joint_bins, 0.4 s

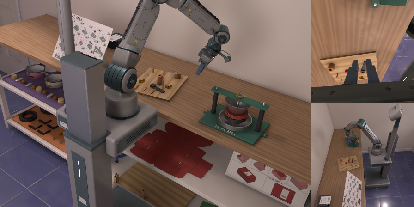R joints -2 30 -40 107 36 72 27, 466 -151 184, -6 37 -93, -99 -15 1, 17. Torso joints 592. Base. Camera -876 -844 929, 69 49 -53, 60 -80 4

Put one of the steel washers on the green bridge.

93 123 140 149 138 95 158 40 128 128 128 128
